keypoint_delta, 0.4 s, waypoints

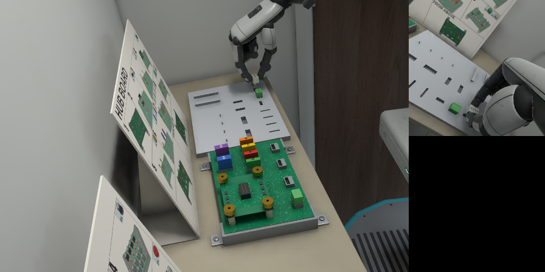R 52 510 994, -3 100 -1, -99 -3 -10, 2, tips 21 50 176, 23 82 178, 9 65 89, -15 60 80, -31 59 72. Camera 561, -10 57 82, 99 17 0

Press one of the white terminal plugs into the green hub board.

R509480352494500500503500501t502513496i502488496m500500500r500500500l501500500
